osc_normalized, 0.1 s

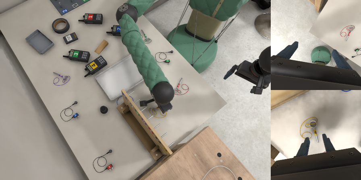R 910 51 47, -8 4 -100, -48 -88 0, 42. L 696 298 202, 0 0 -100, 0 -100 0, 110. Camera 1172 72 916, -28 -18 -94, -53 85 0

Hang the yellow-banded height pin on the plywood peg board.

[0.000, 0.001, -0.028, -0.001, 0.003, 0.000, 0.53, 0.000, 0.000, 0.000, 0.000, 0.000, 0.000, -1.00]
